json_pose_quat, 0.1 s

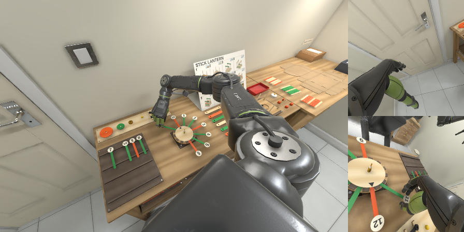R 463 -303 46, 1 8 -100, -49 87 6, 25, tips 15 26 125, 24 67 125, 6 67 125, -10 40 66, -21 39 60. L 324 493 344, 0 0 -100, -100 0 0, 96, tips 15 12 123, 21 -106 124, 4 -106 125, -13 -107 122, -28 -104 102. Base. Head -41 48. Camera 80 -51 606, 50 -44 -74, -66 -75 0
{"right": {"position": [0.463, -0.303, 0.046], "rotation": [0.017, -0.253, 0.967, 0.035], "gripper": 0.025, "thumb": [0.015, 0.026, 0.125], "index": [0.024, 0.067, 0.125], "middle": [0.006, 0.067, 0.125], "ring": [-0.010, 0.040, 0.066], "little": [-0.021, 0.039, 0.060]}, "left": {"position": [0.324, 0.493, 0.344], "rotation": [0.001, 0.707, -0.707, 0.000], "gripper": 0.096, "thumb": [0.015, 0.012, 0.123], "index": [0.021, -0.106, 0.124], "middle": [0.004, -0.106, 0.125], "ring": [-0.013, -0.107, 0.122], "little": [-0.028, -0.104, 0.102]}, "base": [0.000, 0.000, 0.000], "head": [-0.717, 0.837]}

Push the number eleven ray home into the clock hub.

{"right": {"position": [0.496, -0.293, 0.046], "rotation": [0.004, -0.223, 0.974, 0.030], "gripper": 0.013, "thumb": [0.016, 0.037, 0.123], "index": [0.023, 0.062, 0.124], "middle": [0.006, 0.063, 0.124], "ring": [-0.010, 0.040, 0.065], "little": [-0.021, 0.039, 0.059]}, "left": {"position": [0.325, 0.493, 0.344], "rotation": [0.002, 0.707, -0.707, 0.000]}}
